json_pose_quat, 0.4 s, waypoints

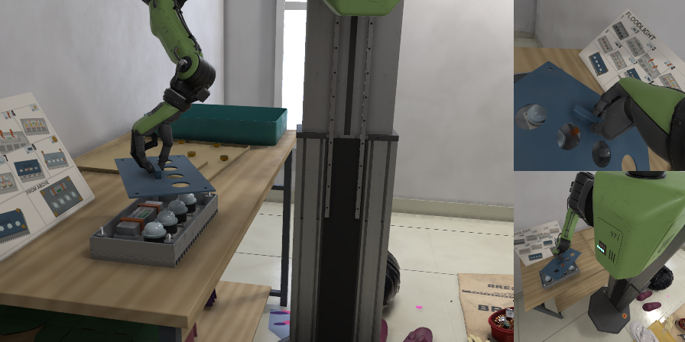R 206 -439 136, -1 2 -100, 38 -92 -2, 8, tips 15 33 124, 25 56 125, 7 57 125, -10 38 58. Base. Camera 1313 -131 461, -96 -7 -28, -8 100 2
{"arm": {"position": [0.206, -0.439, 0.136], "rotation": [0.012, -0.981, -0.195, 0.004], "gripper": 0.008, "thumb": [0.015, 0.033, 0.124], "index": [0.025, 0.056, 0.125], "middle": [0.007, 0.057, 0.125], "ring": [-0.010, 0.038, 0.058]}, "base": [0.000, 0.000, 0.000]}

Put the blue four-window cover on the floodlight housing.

{"arm": {"position": [0.229, -0.425, 0.133], "rotation": [0.001, -0.999, -0.048, 0.001], "gripper": 0.000, "thumb": [0.018, 0.059, 0.114], "index": [0.021, 0.043, 0.120], "middle": [0.006, 0.045, 0.120]}, "base": [0.000, 0.000, 0.001]}
